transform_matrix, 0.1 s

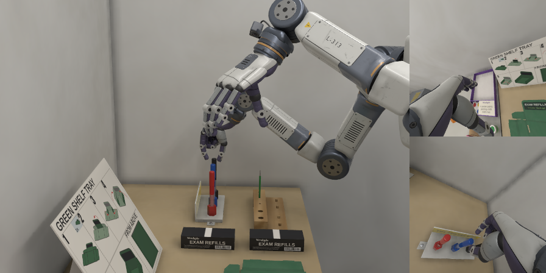R 401 -613 182, 0 0 -100, 67 -74 0, 16, tips 16 25 125, 15 69 126, 6 43 74, -10 40 66, -21 39 59. L 625 -8 452, 0 0 -100, -100 0 0, 96, tips 15 12 123, 21 -106 124, 4 -106 125, -13 -107 122, -28 -104 102. Base. Camera 1090 915 718, -38 -88 -27, -92 40 0
right matrix: 0.742 0.671 0.004 0.401 0.671 -0.742 0.000 -0.613 0.003 0.003 -1.000 0.182; gripper: 0.016; thumb: 0.016 0.025 0.125; index: 0.015 0.069 0.126; middle: 0.006 0.043 0.074; ring: -0.010 0.040 0.066; little: -0.021 0.039 0.059
left matrix: 0.000 -1.000 -0.001 0.625 -1.000 0.000 0.000 -0.008 0.000 0.001 -1.000 0.452; gripper: 0.096; thumb: 0.015 0.012 0.123; index: 0.021 -0.106 0.124; middle: 0.004 -0.106 0.125; ring: -0.013 -0.107 0.122; little: -0.028 -0.104 0.102
base: 0.000 0.000 0.000

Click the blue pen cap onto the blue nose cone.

right matrix: 0.742 0.671 0.004 0.401 0.671 -0.742 0.000 -0.613 0.003 0.002 -1.000 0.181; gripper: 0.015; thumb: 0.061 0.060 0.109; index: 0.019 0.115 0.117; middle: 0.003 0.075 0.116; ring: -0.012 0.054 0.099; little: -0.023 0.042 0.076
